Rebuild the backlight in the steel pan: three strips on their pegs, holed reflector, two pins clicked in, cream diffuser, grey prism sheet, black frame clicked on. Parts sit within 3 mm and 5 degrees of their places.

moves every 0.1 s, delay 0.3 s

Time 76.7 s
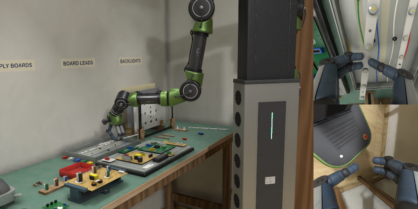C508 R641680661433574502429435527028t500477629i512522631m488522631e659543645 L434612661498600502422497563008t500513630i512488631m488488631e533542637

hold
hold
hold
L500499500500500501500
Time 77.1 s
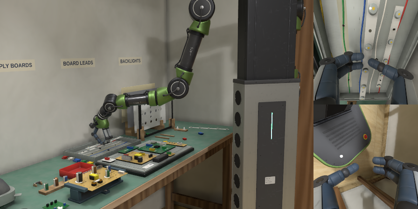C508 R641680661433574502429435527028t500477629i512522631m488522631e659543645 L424614658497600503417496555008t500513630i512488631m488488631e524539638

hold
hold
L501502499
L502505499
L502510499501499501500
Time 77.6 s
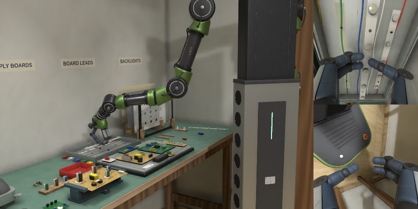C508 R641680661433574502429435527028t500477629i512522631m488522631e659543645 L423614658496600503417495555008t500513630i512488631m488488631e524539638

L502514499
L502516499501499502500
L502516499
L502513499
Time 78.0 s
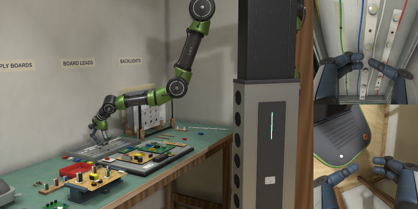C508 R641680661433574502429435527028t500477629i512522631m488522631e659543645 L423616658495600503416494554008t500513630i512488631m488488631e523539637

L502510499
L501507500
L501504500
L501502500
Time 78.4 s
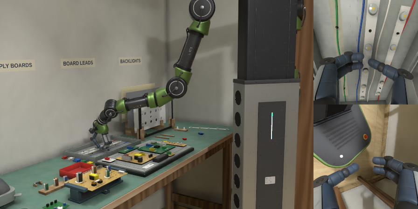C508 R641680661433574502429435527028t500477629i512522631m488522631e659543645 L423621658494600504416493554008t500513630i512488631m488488631e523539638

hold
hold
hold
Lt500496498i500503498m500503498
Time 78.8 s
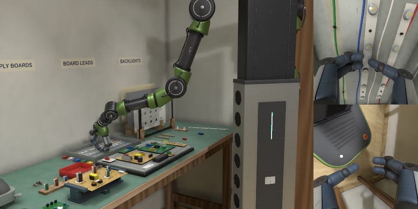C508 R641680661433574502429435527028t500477629i512522631m488522631e659543645 L423622658494600504416493554008t500513630i512488631m488488631e522539638

Lt500501500i500501500m500501500
Lt500502500i500498500m500498500
Lt500503500i500497500m500497500
Lt500506500i500493500m500493500
Lt500508500i500491500m500491500
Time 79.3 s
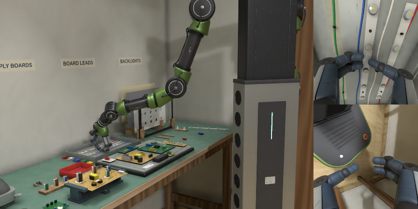C508 R641680661433574502429435527028t500477629i512522631m488522631e659543645 L423623658494600504416493554009t500514630i512488631m488488631e522539638

hold
hold
hold
hold
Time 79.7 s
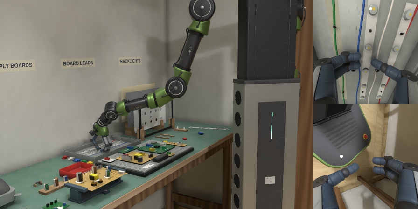C508 R641680661433574502429435527028t500477629i512522631m488522631e659543645 L423622658494600504416493554025t500522630i512480631m488480631e522539638

L501496500
L501492500
L502484500
L505475501
L514469504500502499500
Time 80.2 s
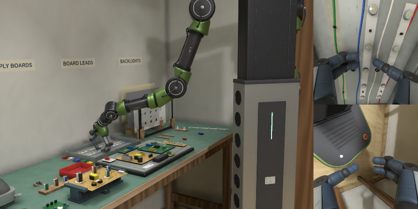C508 R641680661433574502429435527028t500477629i512522631m488522631e659543645 L423621658494600504416493554028t500523630i512478631m488478631e523539638

L528469510499505497500
L545474516498508495500
L560480521497511494500
L570485524496513493500
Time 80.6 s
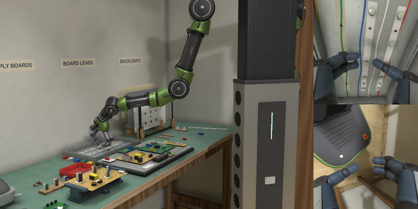C508 R641680661433574502429435527028t500477629i512522631m488522631e659543645 L427614659495600504417493555028t500523630i512478631m488478631e528540637

L575487526496514493500
L576488527496515493500
L575489528496516493500
L574491530496518493500
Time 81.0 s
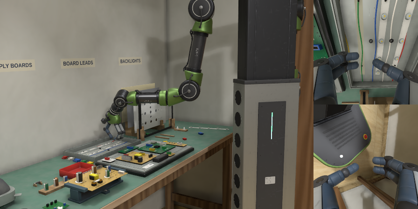C508 R641680661433574502429435527028t500477629i512522631m488522631e659543645 L447608666501600500425501566028t500523630i512478631m488478631e543543637

L572493531497519493500
L571495534497521493500
L570497537498522492500
L568499541498523492500
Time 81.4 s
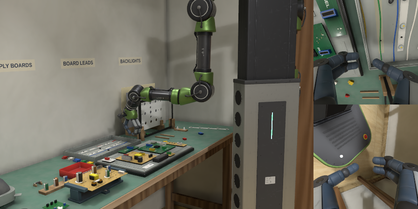C508 R641680661433574502429435527028t500477629i512522631m488522631e659543645 L470605676508600494438509578028t500523630i512478631m488478631e556544633

L566501544499524492500
L563503547499524492500
L561504549499524492500
L558505551499523493500
